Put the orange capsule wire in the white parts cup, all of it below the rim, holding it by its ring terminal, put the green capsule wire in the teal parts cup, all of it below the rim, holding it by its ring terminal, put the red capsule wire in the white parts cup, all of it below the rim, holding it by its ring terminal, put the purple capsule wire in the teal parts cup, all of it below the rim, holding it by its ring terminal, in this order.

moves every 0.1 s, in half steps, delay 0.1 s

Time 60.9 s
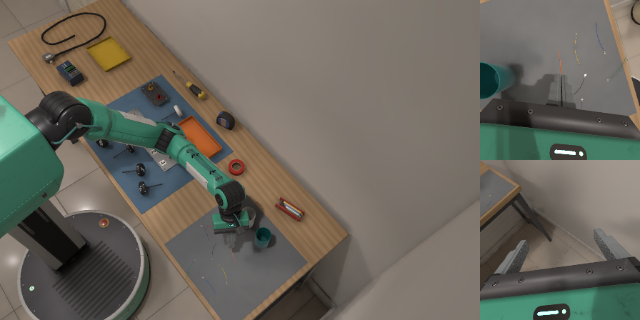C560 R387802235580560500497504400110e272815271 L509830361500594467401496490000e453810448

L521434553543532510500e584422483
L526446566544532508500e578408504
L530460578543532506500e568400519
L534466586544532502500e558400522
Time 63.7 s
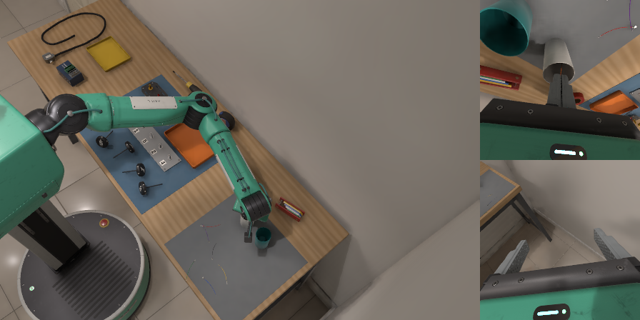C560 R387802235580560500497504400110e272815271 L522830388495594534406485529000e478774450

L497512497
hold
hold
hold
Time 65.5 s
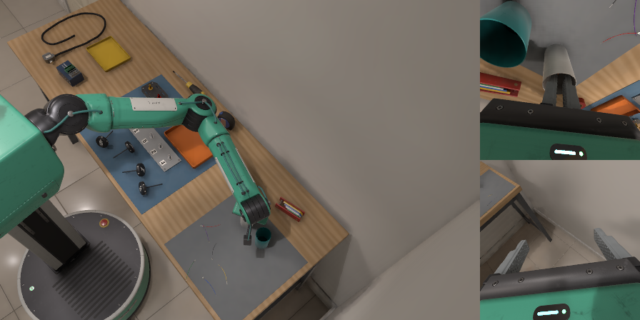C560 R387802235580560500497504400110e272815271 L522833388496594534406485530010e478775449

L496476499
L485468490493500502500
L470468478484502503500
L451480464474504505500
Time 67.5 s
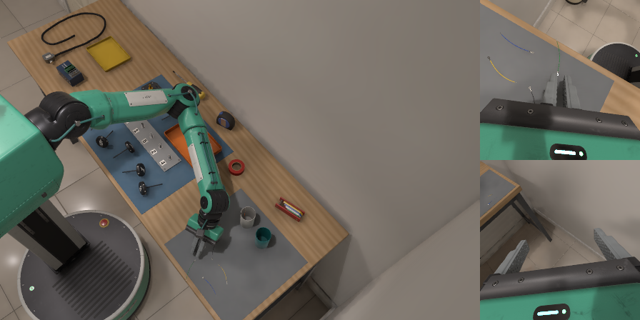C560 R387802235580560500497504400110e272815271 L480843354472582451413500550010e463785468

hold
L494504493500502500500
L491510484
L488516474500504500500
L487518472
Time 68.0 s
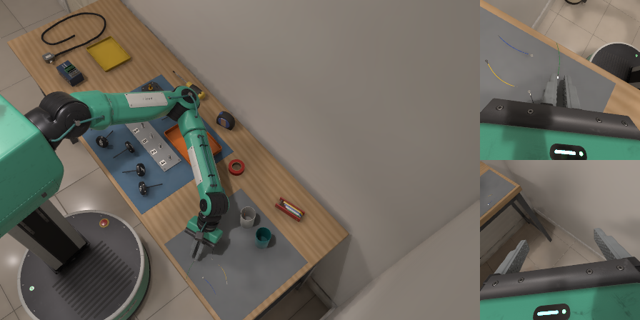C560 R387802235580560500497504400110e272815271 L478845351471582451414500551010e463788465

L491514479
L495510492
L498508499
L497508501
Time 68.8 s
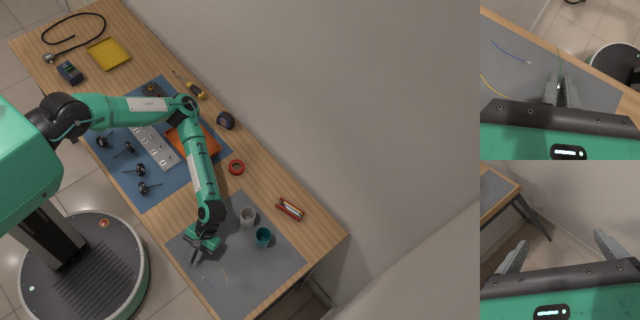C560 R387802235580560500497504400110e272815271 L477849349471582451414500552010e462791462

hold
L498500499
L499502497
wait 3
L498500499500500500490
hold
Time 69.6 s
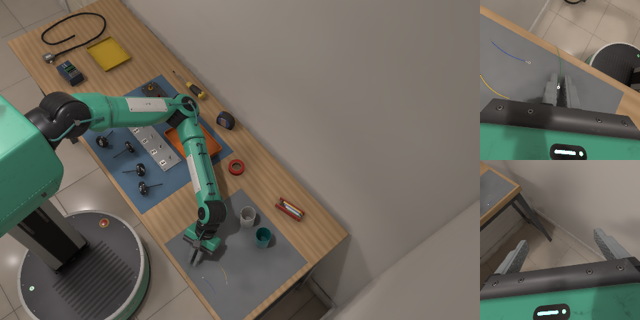C560 R387802235580560500497504400110e272815271 L477849348471582452414500552009e462791462

hold
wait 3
L499494502500502500500
L503484503503502499500
L514462508510504495500
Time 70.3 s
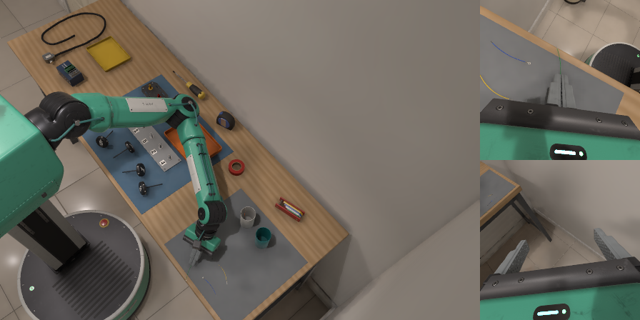C560 R387802235580560500497504400110e272815271 L477849348470582452415500552000e463791462

L527444513518508492500
L544426519526510488500
L555418523533512487500
L561416525535514486500
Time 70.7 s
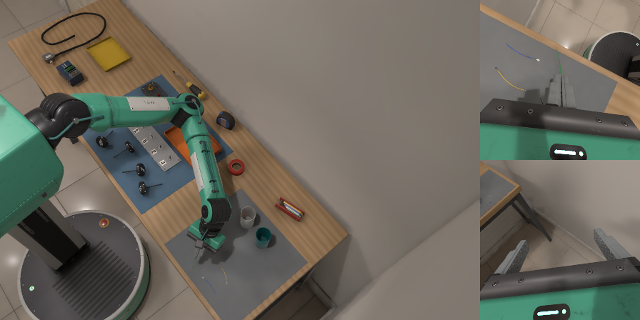C560 R387802235580560500497504400110e272815271 L485836351474590466418497557000e470784457

L563420526536514484500
L572434531537514482500
L583450536537514482500
L592466539535516481500
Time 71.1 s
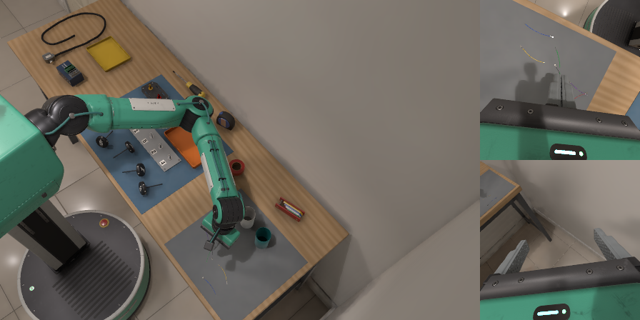C560 R387802235580560500497504400110e272815271 L499821357482598492423491563000e478777447

L598476541535514481500e530464456
L601482543536514479500e527466457
L601484543534514479500
L600488542532516478500
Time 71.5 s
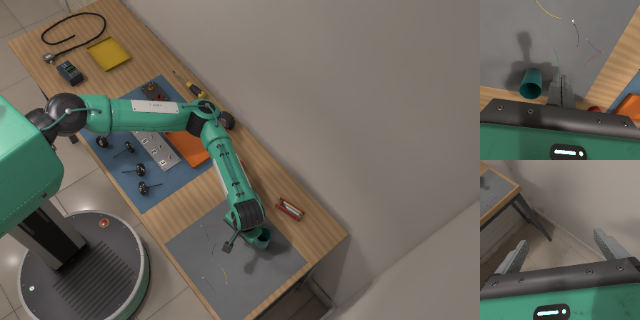C560 R387802235580560500497504400110e272815271 L519815366496598519427484567000e483770439

L600490540530514477500
L572494530523510485500
L546490524515508489500
L520494514
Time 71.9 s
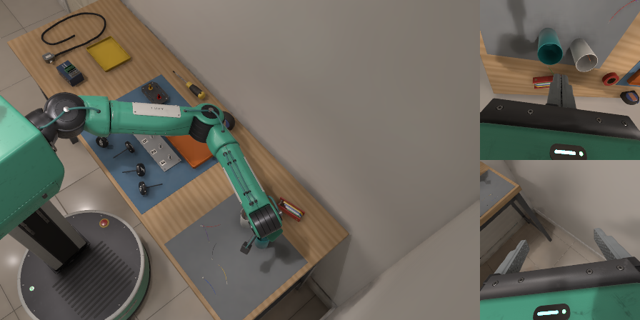C560 R387802235580560500497504400110e271815271 L536813372509593536431479569000e485766433

L507498505501502496500
hold
L498500499
hold
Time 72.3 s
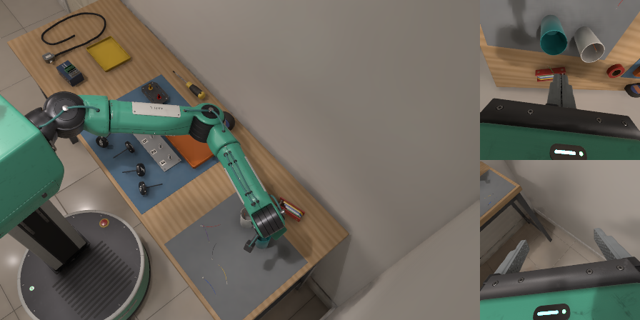C560 R387802235580560500497504400110e272815271 L538812373511592538431480570000e485766433

hold
hold
hold
hold
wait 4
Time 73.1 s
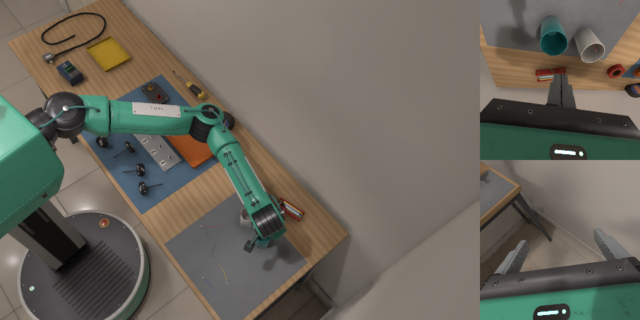C560 R387802235580560500497504400110e272815271 L538812373511592538431480570000e485766433

hold
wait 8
L493492497497500503500
L488484493490498509500
L479480488483498517500
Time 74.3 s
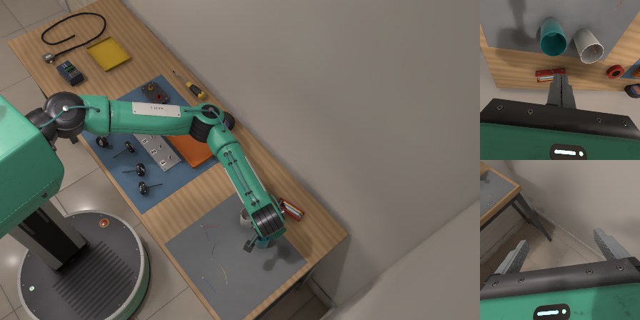C560 R387802235580560500497504400110e272815271 L537811373509593535432480570000e485766434

L474482484479496522500e503486503
L475492482478496524500e502484505
L482504487481496521500e502492501
L490528492488498515500
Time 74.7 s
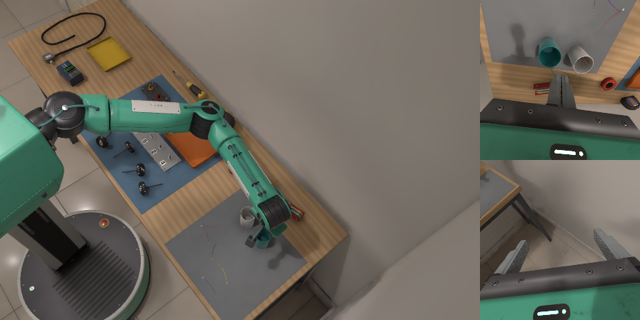C560 R387802235580560500497504400110e271815271 L533810369493598521433480572000e485764435

L499546497
L502558501
L506558502
L504554501
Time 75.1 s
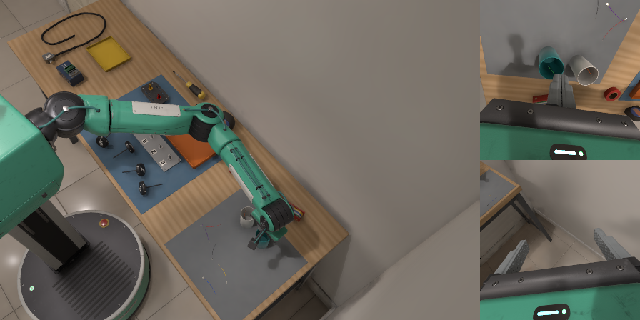C560 R387802235580560500497504400110e271815271 L533821369490598519433479572000e484768434

L504548501
L504540501
L502530501
L500518500
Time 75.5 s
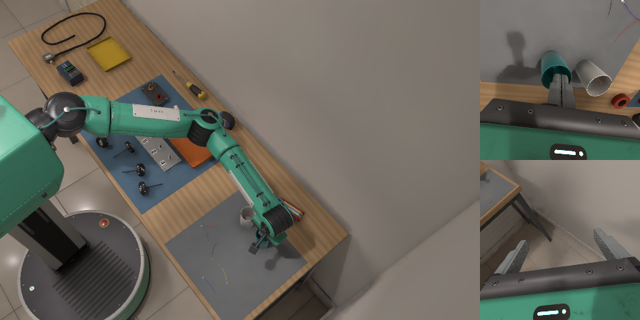C560 R387802235580560500497504400110e271815271 L534829369490598519433479572000e484771433

L499510502
L499504502
hold
hold
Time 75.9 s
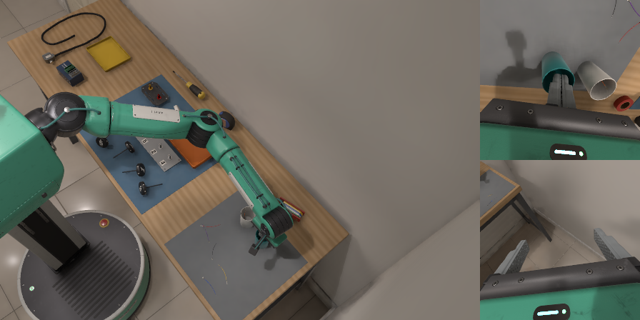C560 R387802235580560500497504400110e271815271 L535832369490598519433479572000e483772432

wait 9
L497498501500500500510
hold
hold
hold
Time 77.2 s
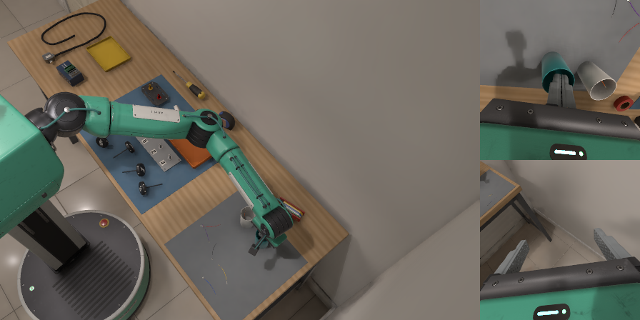C560 R387802235580560500497504400110e271815271 L535832369490598519433479572000e483772432

hold
hold
hold
hold
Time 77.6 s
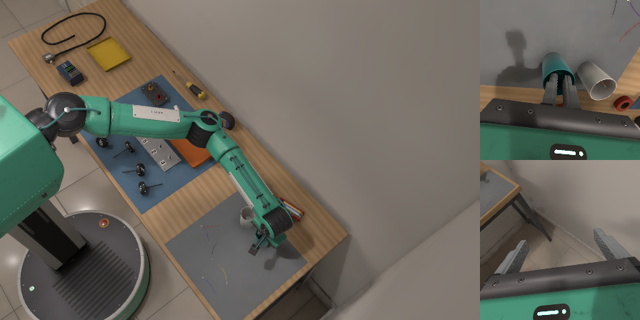C560 R387802235580560500497504400110e271815271 L535832369490598519433479572010e483772432

L500486500
L497474501498502499500
L493460502497508501500
L485456505497518503500
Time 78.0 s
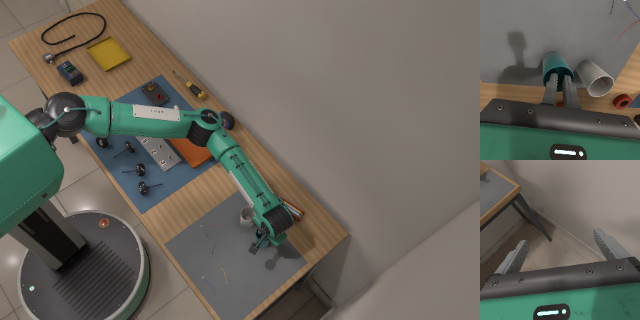C560 R387802235580560500497504400110e271815271 L534827369490598518435480573010e484771434

L473466509494538504500e503478527
L463484514493558506500e497484537
L456496515493570508500e494490538
L451504516492574510500
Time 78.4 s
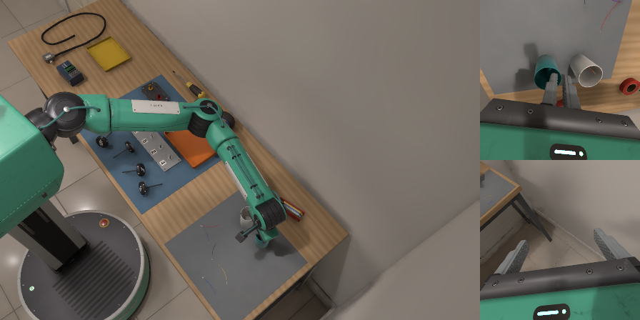C560 R387802235580560500497504400110e271815271 L528823371493598517468481593010e483767441

L453504516494574511500
L453504516496576511500
L455504517498576512500
L455504517499576513500
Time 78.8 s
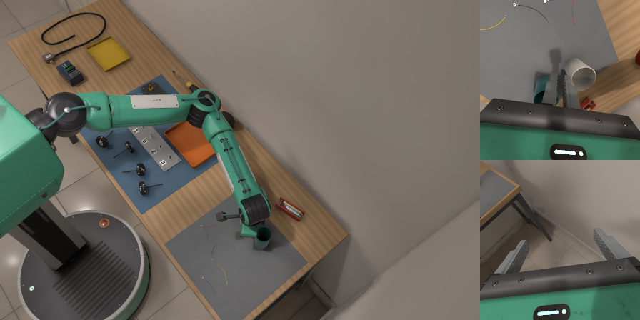C560 R387802235580560500497504400110e271815271 L518825374494598517522484596010e481766449

L458504516501576513500
L458504516503576514500
L458504514504574512500
L458506514507574511500
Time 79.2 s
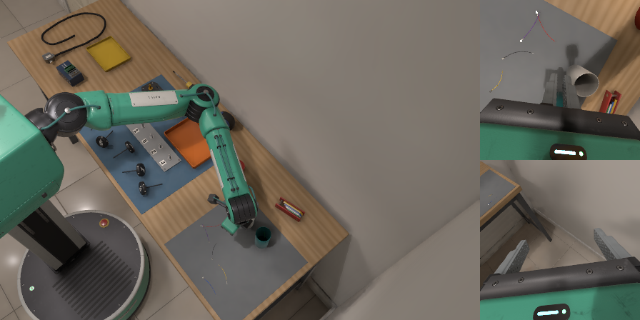C560 R387802235580560500497504400110e272815271 L510826377496597522571487570010e480765452

L458506514507576509500e500490506
L459504512508576507500
L461502513510576508500
L461504513511576506500
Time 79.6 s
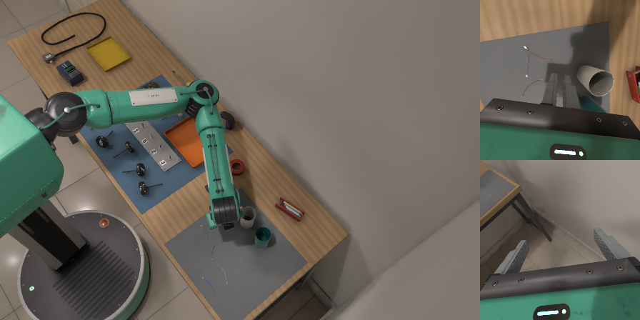C560 R387802235580560500497504400110e271815271 L502827380504596529597490521010e480764454

L462506511511576504500
L462508509512576502500
L463512507513576501500
L464516505511576498500
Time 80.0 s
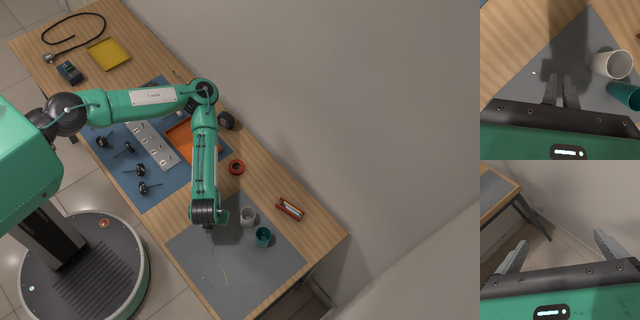C560 R387802235580560500497504400110e271815271 L494829382518593532594493465010e479763456

L466520504510576497500
L468524505510574495500e496496509
L466526504511574493500
L466524504509574493500
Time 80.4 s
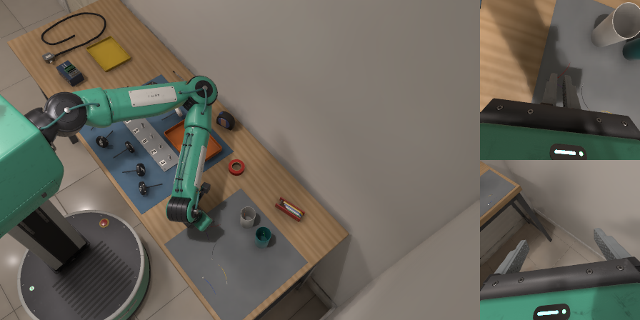C560 R387802235580560500497504400110e272815271 L489834383535590526567496426010e478763458

L464524504508576490500
L464524504506576489500
L463524501504574489500
L465522502502568490500
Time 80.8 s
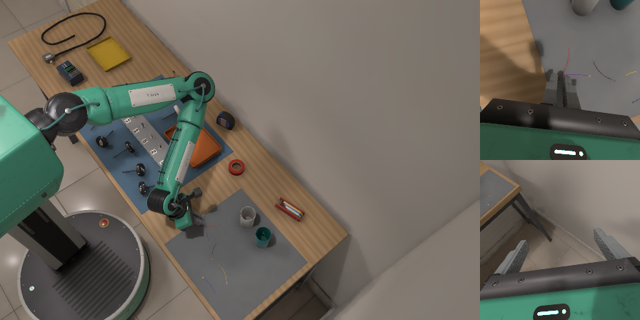C560 R387802235580560500497504400110e272815271 L481840383551586505511499401010e475762465

L473516503501550492500
L482510502500534494500
L492504499499516497500
hold
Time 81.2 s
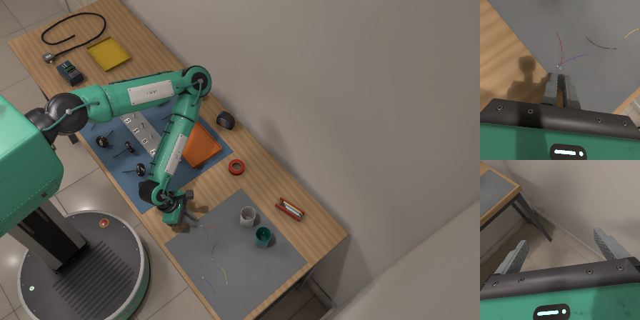C560 R387802235580560500497504400110e272815271 L477843383555583491484501401010e473761469

hold
L513504501
L530508499500498500500
L548514497500496500500
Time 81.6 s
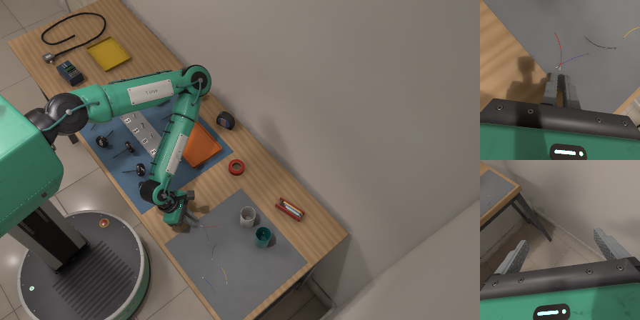C560 R387802235580560500497504400110e272815271 L481844383554583492484500401010e473761469

L558518494500496500500
L549518495
L536514496498498499500
L516512497
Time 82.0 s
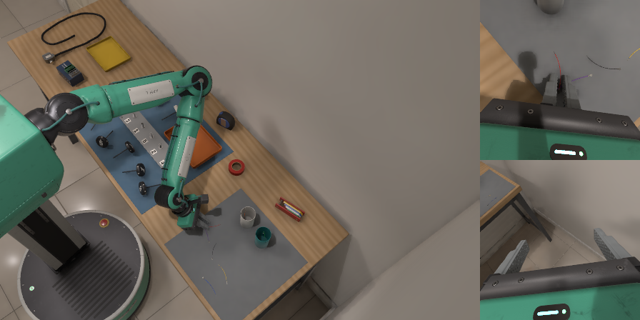C560 R387802235580560500497504400110e272815271 L491848382554584493486500401010e474761468

L504510500
L497508501e506500489
L497508501e505500491
L497510501
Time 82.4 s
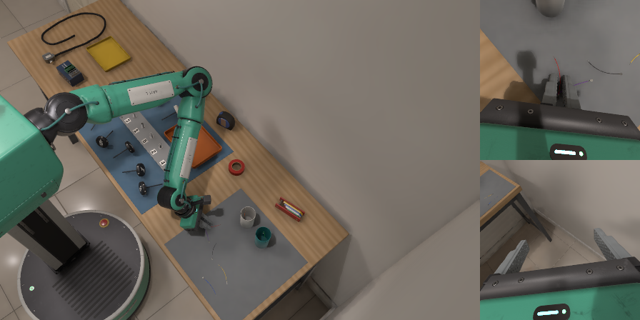C560 R387802235580560500497504400110e272815271 L492849382555583492487500401010e474761467

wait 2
L497506501
L499502504
L500502511
L503500516
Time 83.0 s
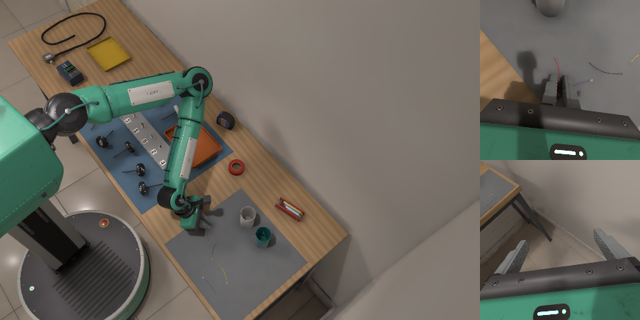C560 R387802235580560500497504400110e272815271 L492849382555583492487500401010e474761468

L504500523
L505500526
L504500523
L503500516
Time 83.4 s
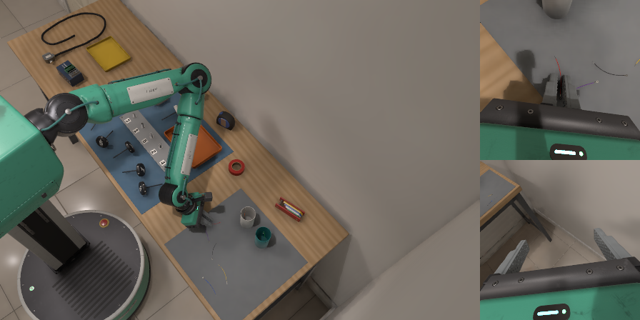C560 R387802235580560500497504400110e272815271 L493849386555583492487499401010e472759471

hold
L500500504
hold
hold
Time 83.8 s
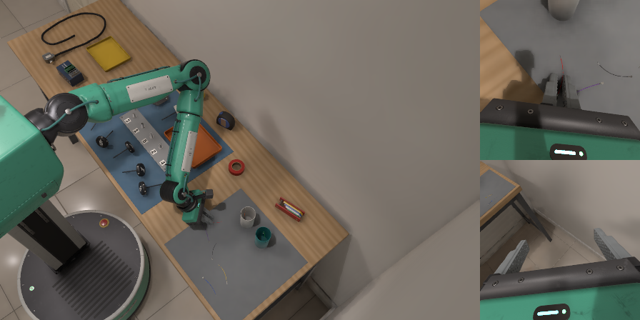C560 R387802235580560500497504400110e272815271 L493849387555583492487500401010e472758472

L497496501
L494492500501504498500
L483490500500512500500
L474492501500520500500
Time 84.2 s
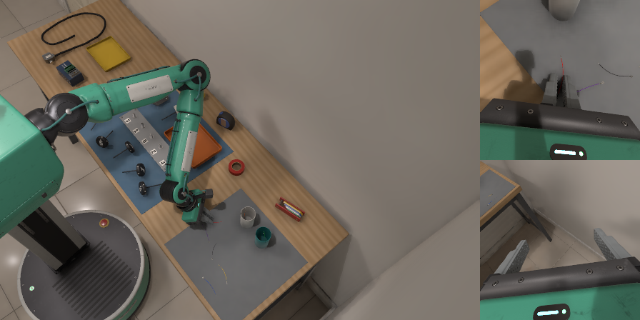C560 R388802235580560500497504400110e272815271 L492848387555583491485500401010e472757473

L478500502500518500500
L487504501500510500500
L496506500
L497506501
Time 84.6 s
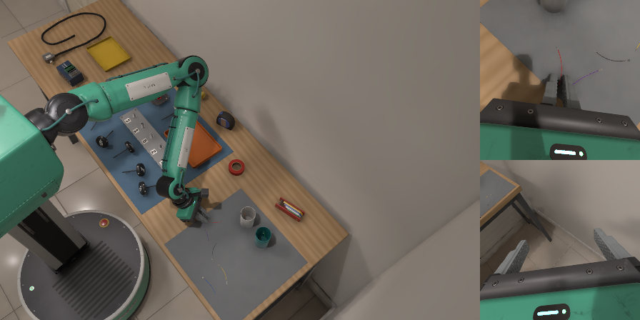C560 R387802235580560500497504400110e272815271 L489848387553583486475500403010e471757474

hold
L497500501
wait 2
L496496500500502500500
L495494502
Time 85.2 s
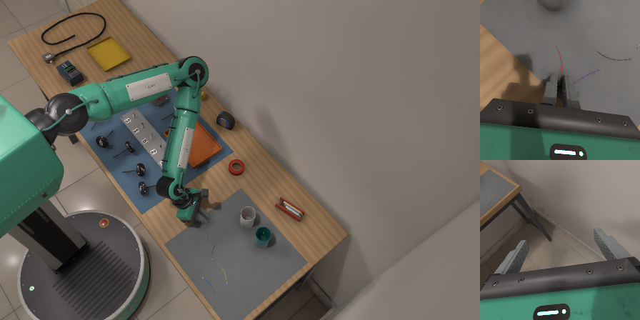C560 R387802235580560500497504400110e272815271 L489849387553583486474500403010e471757474

L497498503
L497502501
L498504499
hold
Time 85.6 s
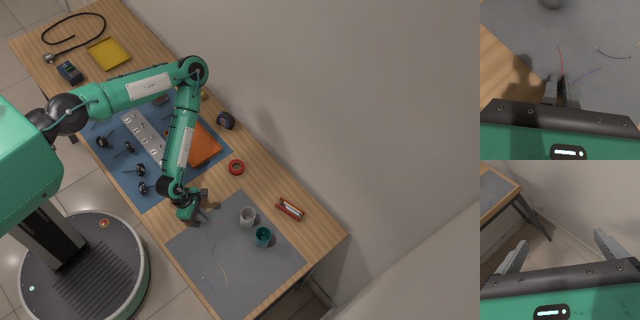C560 R387802235580560500497504400110e272815271 L488849388553583486474500404010e470757475

hold
L500500500500500500490
hold
hold
L498500499
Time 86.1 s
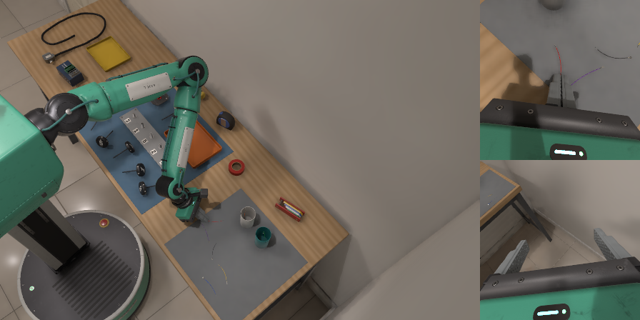C560 R387802235580560500497504400110e272815271 L488849388553583486474501404000e470757474

hold
hold
hold
L499494502
L502486501499498504500
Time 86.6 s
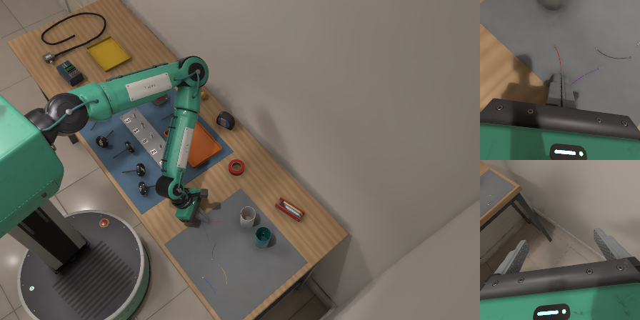C560 R387802235580560500497504400110e272815271 L488849388553583486474501404000e470757475

L508470501498490510500
L515458501500482517500
L523450502500478523500
L527448502498474529500
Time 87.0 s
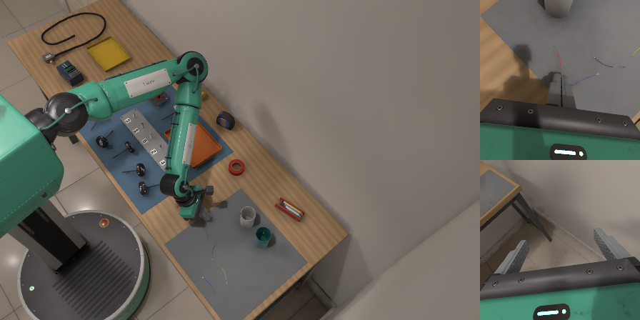C560 R387802235580560500497504400110e272815271 L491841388545589491485497401000e470752476

L527446502497476531500
L525448503495480530500
L525448503495486530500
L525446501492494531500
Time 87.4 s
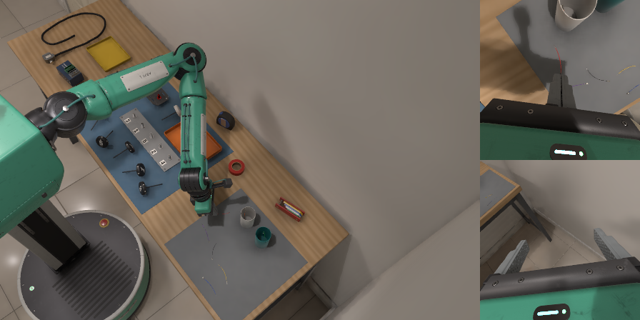C560 R387802235580560500497504400110e272815271 L497830388525597493501492400000e469747479

L528444500492500531500
L528444500492502533500
L529442498492510533500
L527444497492520533500
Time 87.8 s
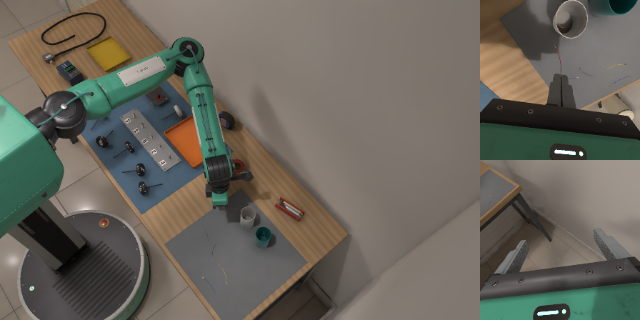C560 R387802235580560500497504400110e272815271 L503819388501599486501486401000e469745480

L531448497494528534500
L536458496495534536500
L541480494497538535500e544512435
L541502494499540532500
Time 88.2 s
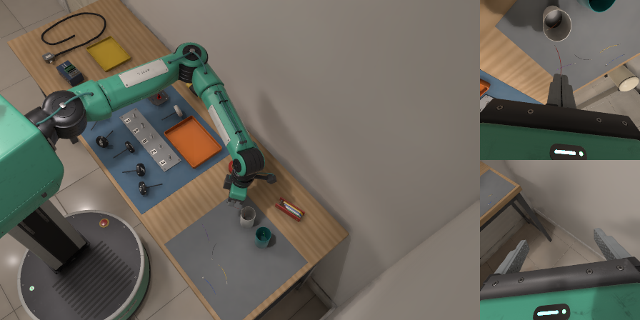C560 R387802235580560500497504400110e272815271 L510810387472595485482480404000e474746471

L534510496500532522500
L520510499501520513500
L508504501
L499500502
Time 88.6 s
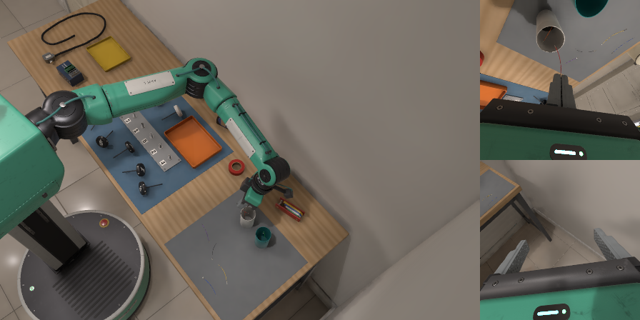C560 R388802235580560500497504400110e272815271 L515812386459591491470477407000e479748463

hold
hold
L502508501500502500500
L506522500
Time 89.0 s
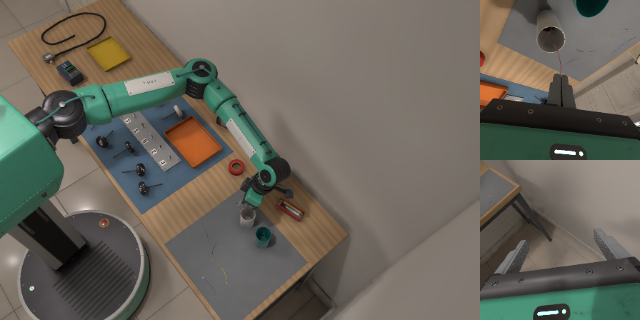C560 R387802235580560500497504400110e271815271 L516813386459591491469477408000e480749462

L511542500
L515554499
L515558499
L515556501
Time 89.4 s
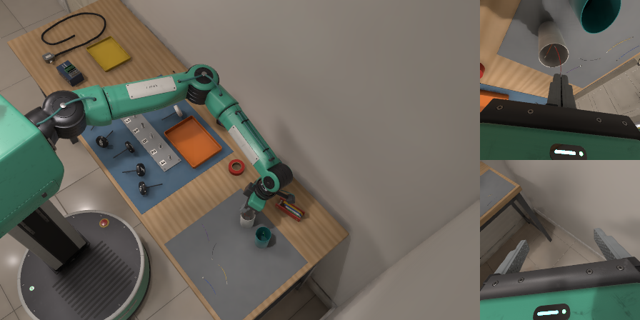C560 R387802235580560500497504400110e271815271 L519823386458590492469477408000e481753458

L513544501
L510532502
L504520500
L500512500
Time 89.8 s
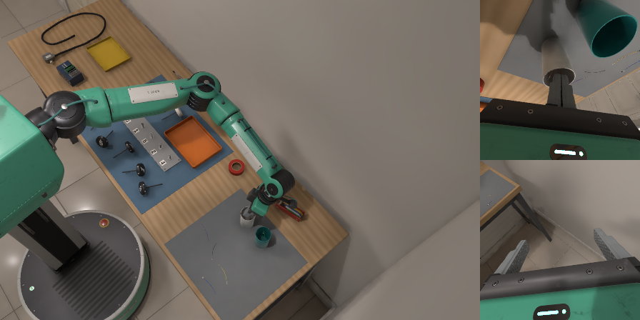C560 R387802235580560500497504400110e271815271 L521831386458590492469477408000e482756455

hold
hold
hold
L500498500500498500510
hold
